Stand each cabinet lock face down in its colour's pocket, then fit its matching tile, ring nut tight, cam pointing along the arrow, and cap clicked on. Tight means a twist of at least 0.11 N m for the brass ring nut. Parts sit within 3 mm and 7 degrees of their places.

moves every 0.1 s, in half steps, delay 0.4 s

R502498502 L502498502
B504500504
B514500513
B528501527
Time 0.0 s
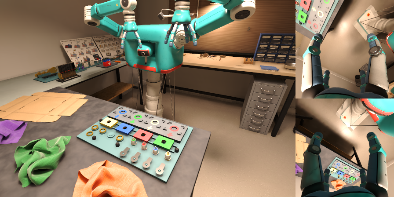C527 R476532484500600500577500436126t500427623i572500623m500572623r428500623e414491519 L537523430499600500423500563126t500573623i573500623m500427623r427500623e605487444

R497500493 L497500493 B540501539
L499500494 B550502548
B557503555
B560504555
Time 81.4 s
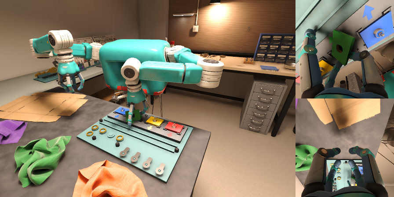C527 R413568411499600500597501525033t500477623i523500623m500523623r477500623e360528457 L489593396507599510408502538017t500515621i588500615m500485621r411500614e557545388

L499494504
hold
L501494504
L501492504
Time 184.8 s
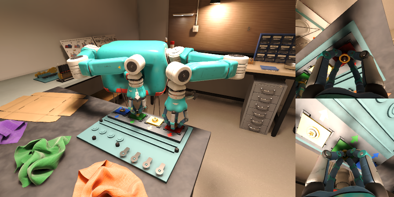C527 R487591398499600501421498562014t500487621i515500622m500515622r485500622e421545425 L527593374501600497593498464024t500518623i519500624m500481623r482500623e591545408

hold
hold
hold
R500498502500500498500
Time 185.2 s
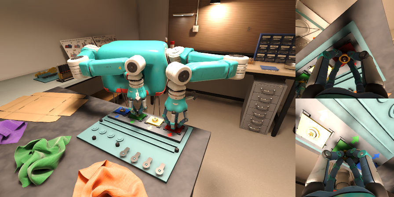C527 R487592398499600501421498562014t500487621i515500622m500515622r485500622e421546425 L527593374501600497593498464022t500517623i518500623m500482623r483500622e591545408

hold
hold
R502498502500508500500 L500498502500508500500
R500498502500546502500 L500498502500546500500
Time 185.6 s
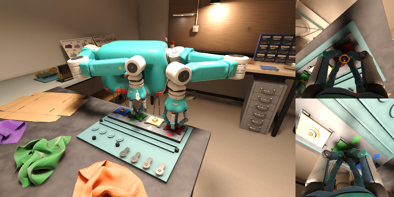C527 R487593398499600501421499562014t500487621i515500622m500515622r485500622e421546425 L527593374501600497593498464022t500517623i518500623m500482623r483500622e591545408

R500498502500586502500e502500500 L500498502498586500500
R500498500498604500500 L500498502498604500500t500487493i481500490m500517491r517500491
R500498500498608500500 L500496502498608500500t500485492i479500489m500519490r519500490
R500500502500608500500e498502500 L500496502498610500500t500487493i482500490m500517491r517500491
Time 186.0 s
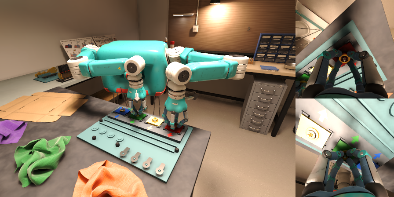C527 R487593398499600501426499567014t500487621i515500622m500515622r485500622e421546425 L527593374501600497591498458022t500517623i518500623m500482622r483500622e591545408

R502500502500608502500 L500498502498610498500t500486493i480500489m500519490r519500490e500494500
R502500502500608502500 L500496502498610498500
R500500502498608500500 L502496502500610498500
R500500502498608500500 L502498502500608500500
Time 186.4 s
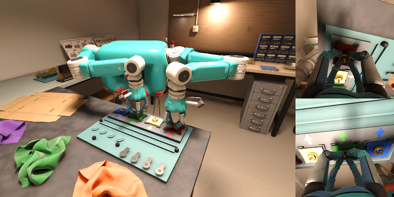C527 R487593398499600501494499600014t500487621i515500622m500515622r485500622e421547425 L527593374501600497535497406021t500517623i518500623m500482622r483500622e591545408

R500500502500608500500 L500498502498608500500
R502500502500608502500 L500496500498610500500
R502500502500608502500 L500496500498610498500
R500500502500608500500e498502500 L502496502498608498500
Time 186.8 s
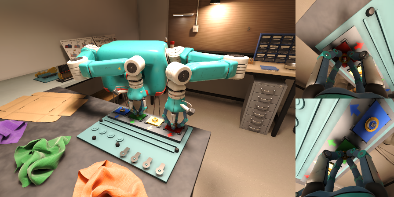C527 R487593398500600500568500573014t500487621i515500622m500515622r485500622e421547425 L527593374501600497455498411021t500517623i518500623m500482622r483500622e591545408

R500500502500608500500 L502496502498608500500
R500500502500608500500 L502496500500610500500
R500500500500608500500 L500498500498610498500e500494500
R502500500500608502500 L500498502498610498500
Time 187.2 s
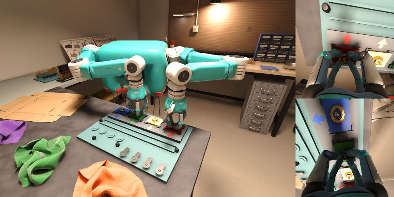C527 R487593398499600501600501500014t500487621i515500622m500515622r485500622e421549425 L527593374501600497404500472021t500517623i518500623m500482622r483500622e591545408

R502500500500608502500 L502496502498608500500
R500500502498608500500 L500498500500608500500
R500500502498608500500 L500496500498610498500
R500500500500608500500e500506500 L500496500498610498500
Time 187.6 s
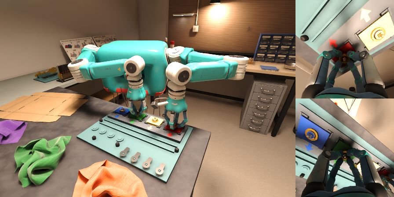C527 R487593398499600501569501427014t500487621i515500622m500515622r485500622e421550425 L527593374501600497414503552021t500517623i518500623m500482622r483500622e591545408

R500500500500608500500e498488498 L500498500498610500500t500489495i484500492m501515493r515500493
R500502500500608502500 L500498500500610500500
R500502502500608502500e500498500 L500496502498608498500t500491496i488500495m500511495r511500495
R500502500500610500500 L500498502498608498500t500497498i496500498m500504498r504500498
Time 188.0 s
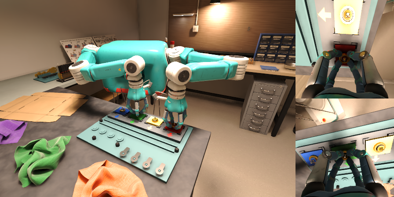C527 R487593398499600501494501400014t500487621i515500622m500515622r485500622e421552425 L527593374501600497480503598021t500517623i518500623m500482622r483500622e591545408

R500502500498608500500t500511493i480500488 L500496500498602500500t500501500i501500500m500499500r499500500
R500502502498608502500t500506496i486500492m500486492r514500492 L500496500500564500500t500502500i502500500m500498500r498500500
R500502500500602502500t500497500i498500498m500498498r502500498 L500498502500522500500t500503500i503500500m500497500r497500500
R500502500500564500500t500490502i507500501m500507501r493500501 L500498502500504500500t500503500i503500500m500497500r497500500
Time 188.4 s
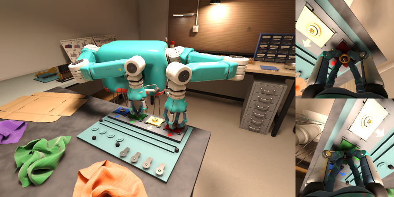C527 R487593398499600501424500436014t500487621i515500622m500515622r485500622e421550425 L527593374501600497558502582022t500517623i518500623m500482622r482500623e591546408

Rt500489502i509500501m500509501r491500501
Rt500488503i510500502m500510502r490500502 Lt500502500m500500499
R500498502500500500500t500495501i506500501 Lm500500501
R500496502t500499500i502500500m500502500r498500500 Lm500500501r499500500
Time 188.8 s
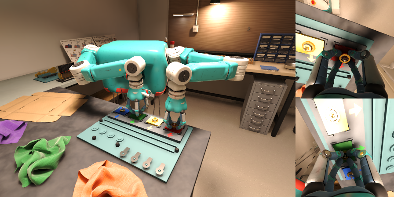C527 R487593398499600501400499505015t500487621i515500622m500515622r485500622e422552426 L527593374501600497585501553028t500520623i521500623m500479623r479500623e591546408

R500496502500492500500i499500500m500499500 Lm500499501
R500498502500454500500t500501500i499500500
R500498502500412500500t500501500e496488497 L502498502500492500500
R500496502500392500500 L502498502500454500500e500494500
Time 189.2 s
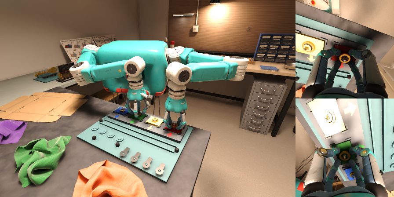C527 R487593398499600501400499510036t500475624i524500623m500524623r476500623e422553426 L527593374501600497585501553031t500523623i523500623m500478623r478500623e591546408

R500496500500390500500 L500496500500412500500
R502498502502390498500 L500496502502394500500
R502498502502390498500 L500498502502392502500
R500498502500388500500 L502498502500390502500
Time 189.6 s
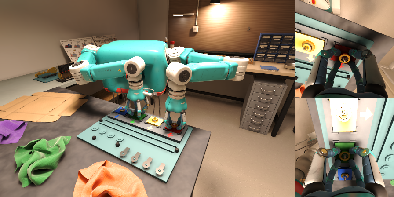C527 R487594398499600500406499466033t500476623i523500623m500523623r476500623e421552425 L527594374501600497581501559032t500523623i523500623m500477623r477500623e591546408

R500498502500388500500e498488500 L502496502500388502500
R500498502500390500500 L500496502502390502500
R500498500500390500500 L500498502502390500500
R502498500502390500500 L500500502502390500500
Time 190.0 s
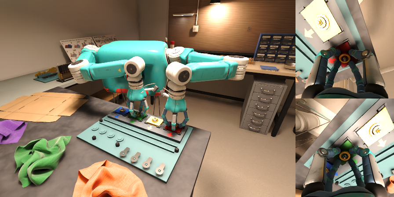C527 R487594398499600501462501407033t500477623i523500623m500523623r476500623e421551425 L527593374501600497515503599032t500523623i523500623m500477623r477500623e591546408

R502496502502390500500 L502498500500390502500
R500498502500390498500 L502496500500390502500
R500498502500388498500 L500496502502390502500
R500498502500388500500e496488499 L500496502502390500500
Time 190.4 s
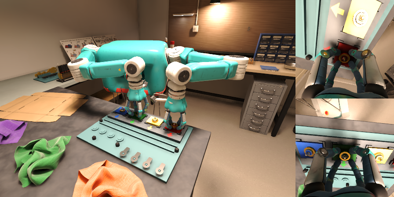C527 R487594398499600501543501410033t500477623i523500623m500523623r476500623e421549425 L527593374501600497437503577032t500523623i523500623m500477623r477500623e591545408

R502498502500390500500 L502498502502390500500
R500498502500390500500 L500498502500390502500
R500498502500390500500 L500496502500388502500e504492503
R500498500502390500500 L502496502502390500500
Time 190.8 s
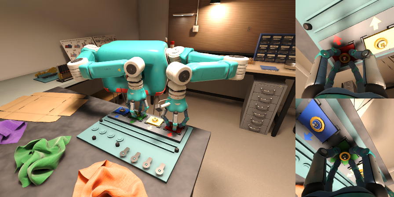C527 R487594398499600501596501472033t500477623i523500623m500523623r476500623e420548425 L527593374501600497400501506032t500523623i523500623m500477623r477500623e591545408

R502496500502390500500 L500496502502390500500
R502498502500388500500 L500498502500390502500
R500498502500388498500 L500498500500390502500
R500498502500390498500 L502498502502390500500
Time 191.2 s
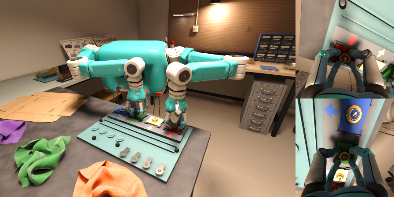C527 R487594398499600501585500552033t500477623i523500623m500523623r476500623e420547425 L528593374501600497429498430032t500523623i523500623m500477623r477500623e591545408

R500496502500390500500 L500498502502390500500
R500496502500388500500e498492500 L500496502500390502500
R502498502500388500500 L500496502500390502500
R502498502500390498500 L502496502502388502500
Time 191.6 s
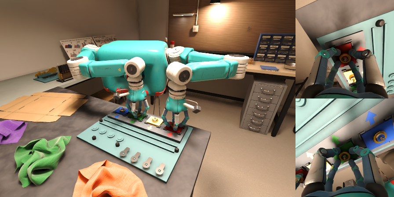C527 R487594398499600501518499598033t500477623i523500623m500523623r476500623e420546425 L528593374501600497504497400032t500523623i523500623m500477623r477500623e591545408

R500498502502398498500t500504500i496500500m500496500r504500500 L500498500502396500500t500495500i495500500m500505500r504500500
R500498500500436500500t500505500i495500500m500495500r505500500 L500498500502436500500t500494500m500506500r505500500
R502500500t500505500i495500500m500495500 L500500502500478500500i494500500
R502500502500496500500t500505500i494500500m500494500r505500500 Lt500494500i494500500m500506500r505500500
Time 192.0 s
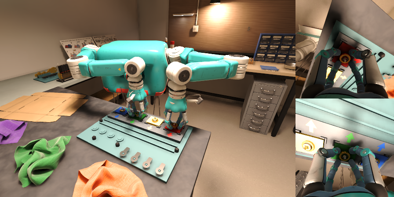C527 R487594398499600500439499579033t500477623i523500623m500523623r476500623e420545425 L528593374501600497576497436032t500523623i523500623m500477623r477500623e591545408

Ri494500500m500499500r505500500 L502498502t500496498i495500498m500505497r504500498
R500498502t500503499i496500498m500495498r504500499 Lt500491495i487500493m500514493r513500494
Rt500509495i487500493m500486493r512500494 Lt500485491i480500488m500522487r521500488
Rt500515492i480500488m500478488r520500489 Lt500484491i478500487m500524486r523500487
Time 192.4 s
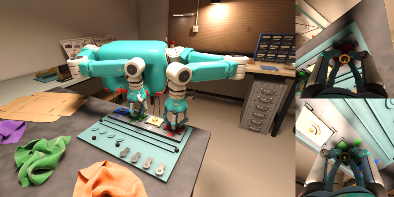C527 R487594398499600500414499551025t500481623i519500623m500520624r480500623e420546425 L528594374501600497595498470024t500518624i519500624m500480624r480500623e591545408

R500498502500508500500t500516491i477500487m500476487r522500487 L500496502500508500500r522500488
R500498502500546500500i478500487m500477487 L500496502500546500500m500523487
R500496502498588502500e500496500 L500496502498588500500e500494500
R500496502498608502500i479500488 L500498502498606500500
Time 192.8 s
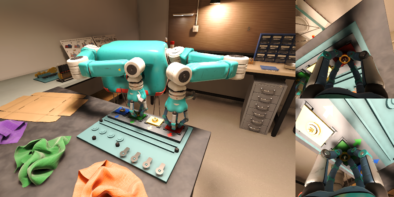C527 R487594398499600501414499550023t500482623i518500623m500518623r482500623e420546425 L528594374501600497595498470021t500517623i517500623m500482623r482500623e591545408

R500496502498610500500 L502496502498610500500
R500498500500610500500 L502498502498610498500
R500498500500610500500e500500500 L500496502498610498500
R502496502500612502500 L500496502500610498500
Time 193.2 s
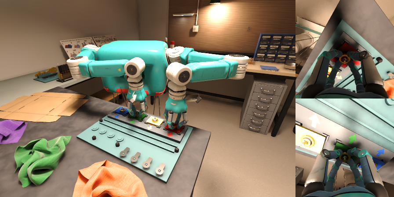C527 R487594398499600501444499583021t500483623i517500623m500518623r482500623e420546425 L528594374501600497573497432021t500517623i517500623m500482623r482500622e591545408

R502496502500612502500 L500496502500610500500
R502496502498610500500 L502498502498610500500
R500496502498610500500 L502498502498610500500e504496503
R500498502500610502500 L502496502498610498500
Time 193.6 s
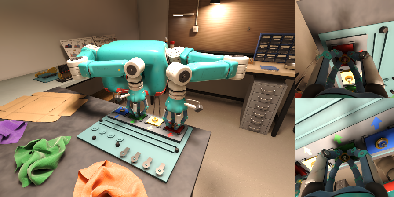C527 R487594398499600501523499597021t500483623i517500623m500518623r482500623e420546425 L528594374501600497499497400021t500517623i517500623m500482623r482500622e591545408

R502498502500610502500 L502496502498610498500
R502498502500612500500e498498500 L502498502498612500500
R500496500498612500500 L502496502498612500500
R500496500498610502500 L502496502498610498500
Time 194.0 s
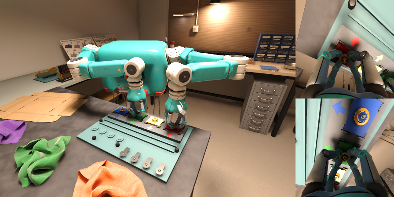C527 R487594398499600501588500548021t500483623i517500623m500518623r482500623e420547425 L528594374501600497426499433021t500517623i517500623m500482623r482500622e591545408

R500498502500610502500 L502498502498610498500
R500498502500612500500 L502498500500610498500
R500496502498612500500 L502496500500610498500e500494500
R500496500498610500500 L502496500498610498500
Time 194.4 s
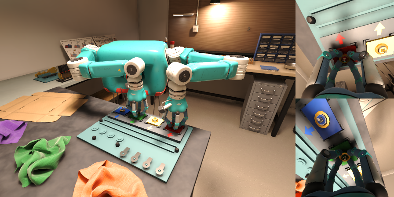C527 R487594398499600500594501467021t500483623i517500623m500518623r482500623e420547425 L527594374500600497401501510021t500517623i517500623m500482623r482500622e591545409

R502496500500610502500 L502496500498612500500
R502498502500612502500 L502498500498612500500
R500498502498612500500e496504499 L502498500498610498500
R500498502498610500500 L502496500498610498500
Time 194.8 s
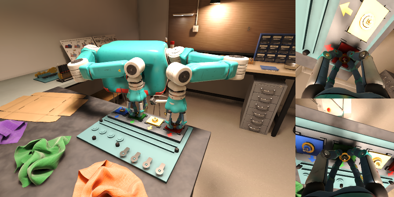C527 R487594398499600501539501408021t500483623i517500623m500518623r482500623e421549425 L527594374501600497441503580021t500517623i517500623m500482623r482500622e591545408

R500496500500610500500 L502496500498610498500t500488494i483500492m499517492r516500492
R500496500500612500500 L502496500498610500500t500496499i494500498m500506498r506500498
R500496502500612502500t500512494i484500491m500483491r516500491 L502498500498604500500t500501500i501500500m500499500r499500500
R502498502498610502500t500504499i494500498m500494498r506500498 L502498500498564500500t500502500i502500500m500498500r498500500e498492500
